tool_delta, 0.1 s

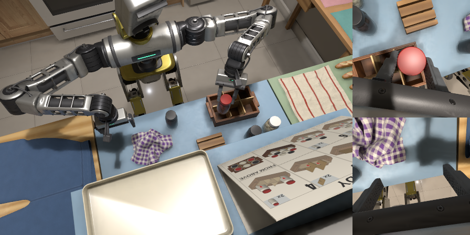R -268 868 324, 0 100 0, -96 0 -28, 110. L 169 843 434, -10 90 -42, -97 0 24, 47. Base. Camera 1849, -4 92 39, 100 4 0

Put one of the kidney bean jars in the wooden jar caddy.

R500500500 L498499502500502500491
